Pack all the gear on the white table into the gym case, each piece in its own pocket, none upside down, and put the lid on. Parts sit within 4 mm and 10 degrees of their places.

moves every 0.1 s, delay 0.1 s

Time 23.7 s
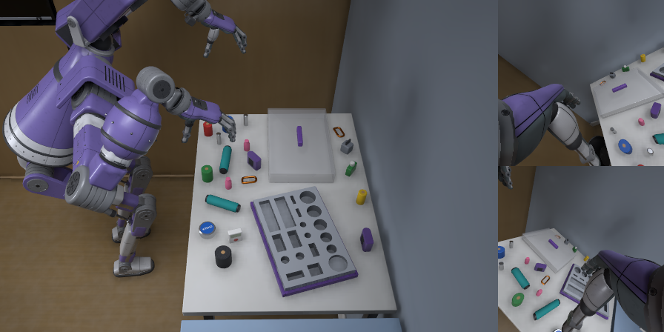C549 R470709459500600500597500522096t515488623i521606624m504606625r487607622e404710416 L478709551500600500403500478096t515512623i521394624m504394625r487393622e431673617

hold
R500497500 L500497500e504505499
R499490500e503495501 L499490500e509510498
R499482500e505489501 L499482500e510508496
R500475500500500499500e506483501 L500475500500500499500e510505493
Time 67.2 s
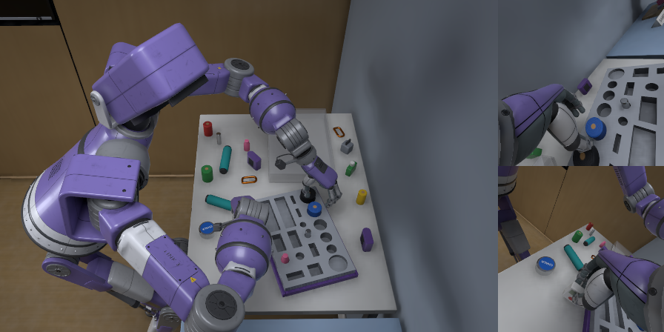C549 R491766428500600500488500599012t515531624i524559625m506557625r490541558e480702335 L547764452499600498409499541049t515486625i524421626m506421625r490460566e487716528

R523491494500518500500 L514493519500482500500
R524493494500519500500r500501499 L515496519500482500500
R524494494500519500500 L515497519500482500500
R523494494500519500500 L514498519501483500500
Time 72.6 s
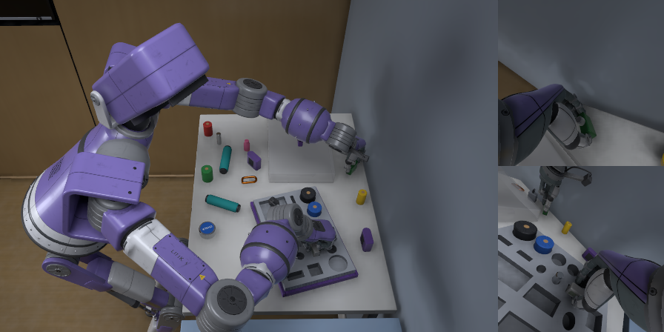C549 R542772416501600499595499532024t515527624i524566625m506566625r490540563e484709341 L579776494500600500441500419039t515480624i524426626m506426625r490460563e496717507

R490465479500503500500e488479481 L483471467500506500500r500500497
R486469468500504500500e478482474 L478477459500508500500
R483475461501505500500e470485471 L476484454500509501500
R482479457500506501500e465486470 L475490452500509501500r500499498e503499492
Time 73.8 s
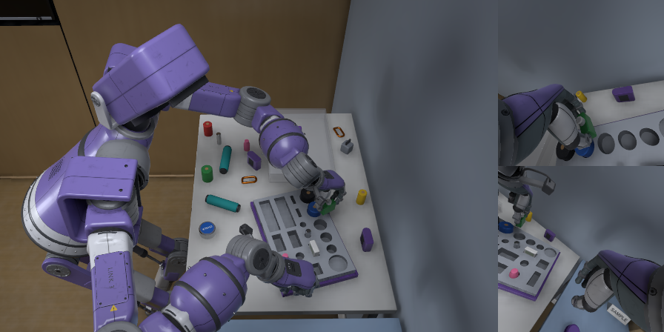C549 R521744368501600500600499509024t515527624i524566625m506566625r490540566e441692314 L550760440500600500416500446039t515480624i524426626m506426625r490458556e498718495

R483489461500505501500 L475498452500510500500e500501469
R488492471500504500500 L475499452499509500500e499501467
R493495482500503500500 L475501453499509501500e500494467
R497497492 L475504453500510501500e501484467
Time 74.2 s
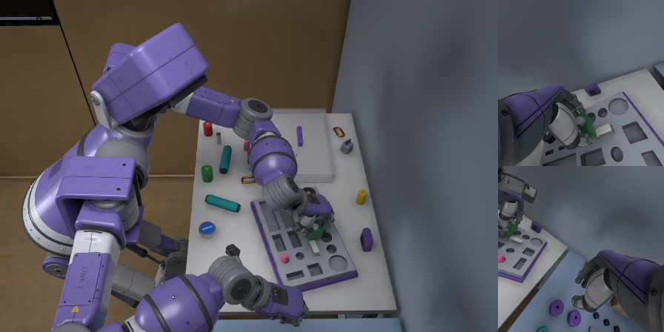C549 R513739351500600500600500502024t515527624i524566625m506566625r490540566e424690312 L538759418500600500409500459039t515480624i524426626m506426625r490457556e499718481

L476509455500509500500e499486467
L481515465500507500500
L488517477499504500500
L494516488499502500500
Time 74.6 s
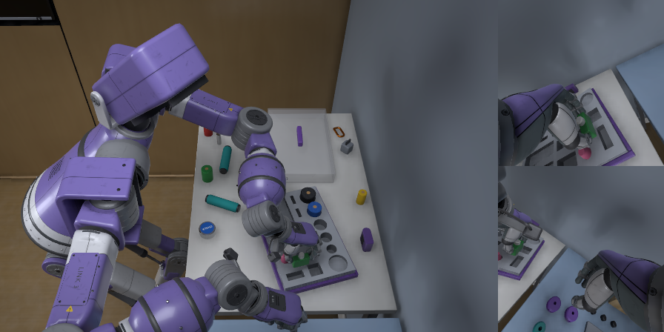C549 R513738349500600500600500501024t515527624i523566625m506566625r490540566e422690312 L529763400500600501404500471039t515480624i524426626m506426625r490457556e498714468

L498512497
hold
L500501500
L501500500
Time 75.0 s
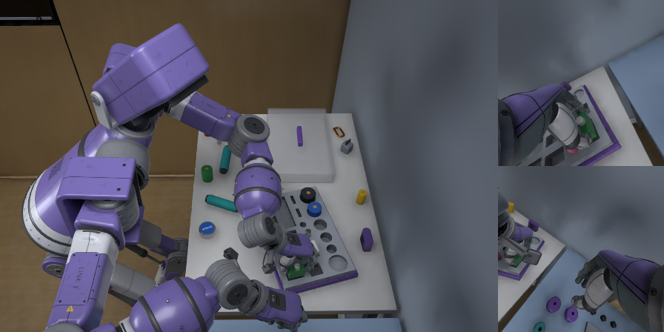C549 R513738349500600500600500501024t515527624i524566625m506566625r490540566e422690312 L527768396500600500404500473039t515480624i524426626m506426625r490457556e496717465

hold
hold
hold
L499501500
L498501500501499499500
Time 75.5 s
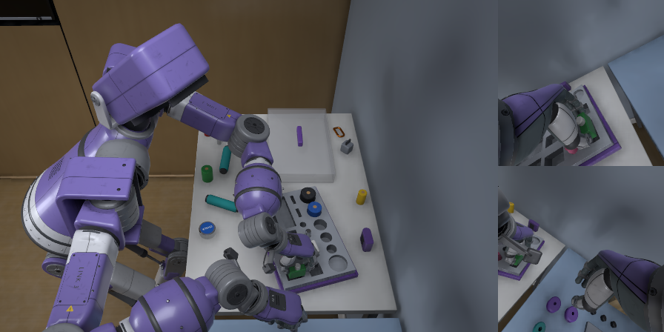C549 R513738349500600500600500501024t515527624i523566625m506566625r490540566e422690312 L527768396500600500404500473039t515480624i524426626m506426625r490457556e496717465

L498502500
L499503500501499500500
L500504500
L500505500
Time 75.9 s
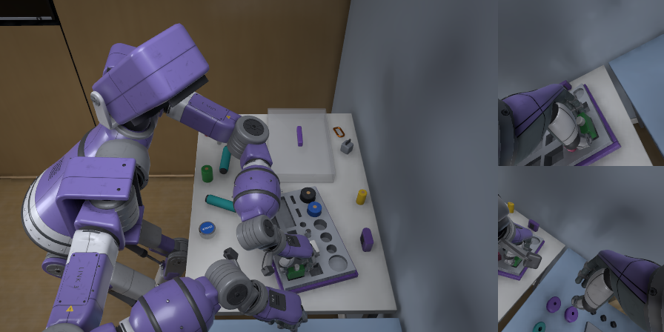C549 R513738349500600500600500501024t515527624i524566625m506566625r490540566e422690312 L526769397501600501404501471039t515480624i524426626m506426625r490457556e496717464

L500505500
L500505500
L500505500
L500505500
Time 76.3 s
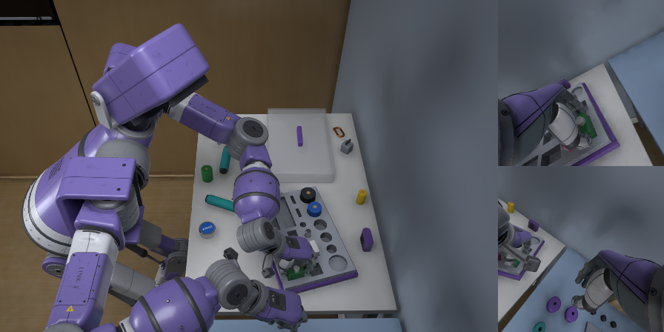C549 R513738349500600500600500501024t515527624i524566625m506566625r490540566e422690312 L526771397501600501404501471039t515480624i524426626m506426625r490457556e495718464

L500505500
L500504500t502490498
L500503500t501495499i500503499m500503499
Lt500501500i500499500m500499500
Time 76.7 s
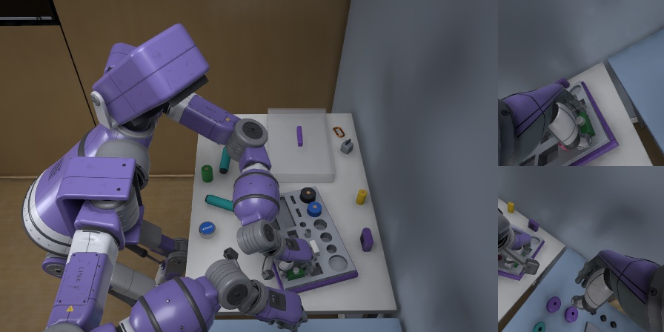C549 R513738349500600500600500501024t515527624i524566625m506566625r490540566e422690312 L526773397501600501404501471039t515481624i524426626m506427625r490457556e495719464

hold
Lt500501500i500498500m500498500
Lt500502500i500498500m500497500
Lt500504500i500496500m500496500
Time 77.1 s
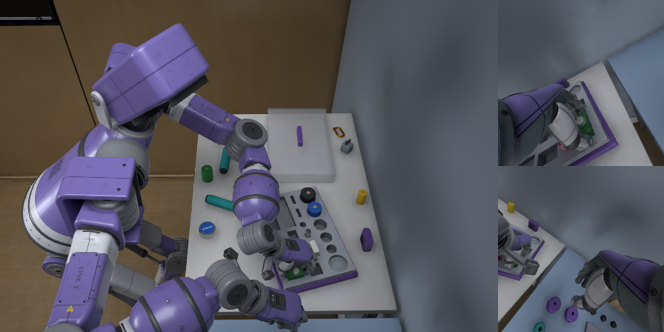C549 R513738349500600500600500501024t515527624i523566625m506566625r490540566e422690312 L526773397501600501404501471043t515482624i524424626m506425625r490457556e494720464

Lt500504500i500496500m500495500r500502504
L500501500m500497500r500503506
Lr500502508
hold
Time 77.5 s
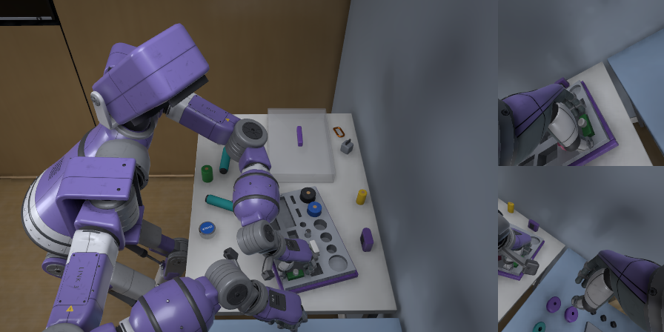C549 R513738349500600500600500501024t515527624i524566625m506566625r490540566e422690312 L526774397501600501404501471051t515486624i524420626m506420625r490460560e494720464

Lr500500504
hold
Lr500500502
hold
L500499500
L500492500
